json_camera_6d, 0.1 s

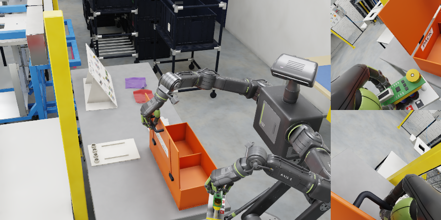R -58 73 1603, 7 81 58, -94 25 -22, 0, tips 12 40 124, 17 50 125, 6 48 122, -10 43 56, -22 41 51. L 200 303 1363, -3 83 55, 98 12 -13, 26, tips 15 -29 124, 24 -70 125, 7 -70 125, -10 -43 56, -22 -42 51. Base. Camera 1257, 3 -83 -55
{"right": {"position": [-0.058, 0.073, 1.603], "rotation": [0.323, 0.535, -0.781, -0.943, 0.246, -0.222], "gripper": 0.000, "thumb": [0.012, 0.040, 0.124], "index": [0.017, 0.050, 0.125], "middle": [0.006, 0.048, 0.122], "ring": [-0.010, 0.043, 0.056], "little": [-0.022, 0.041, 0.051]}, "left": {"position": [0.200, 0.303, 1.363], "rotation": [0.179, -0.541, 0.822, 0.983, 0.124, -0.133], "gripper": 0.026, "thumb": [0.015, -0.029, 0.124], "index": [0.024, -0.070, 0.125], "middle": [0.007, -0.070, 0.125], "ring": [-0.010, -0.043, 0.056], "little": [-0.022, -0.042, 0.051]}, "base": [0.000, 0.000, 0.000]}

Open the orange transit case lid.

{"right": {"position": [-0.058, 0.071, 1.603], "rotation": [0.324, 0.534, -0.781, -0.943, 0.246, -0.224], "gripper": 0.000, "thumb": [0.009, 0.059, 0.116], "index": [0.019, 0.034, 0.118], "middle": [0.005, 0.044, 0.120], "ring": [-0.010, 0.044, 0.055], "little": [-0.021, 0.041, 0.051]}, "left": {"position": [0.200, 0.301, 1.362], "rotation": [0.180, -0.540, 0.822, 0.983, 0.126, -0.132], "gripper": 0.011, "thumb": [0.019, -0.064, 0.108], "index": [0.022, -0.051, 0.120], "middle": [0.006, -0.053, 0.118], "ring": [-0.011, -0.043, 0.056], "little": [-0.022, -0.042, 0.051]}, "base": [0.000, 0.000, 0.000]}
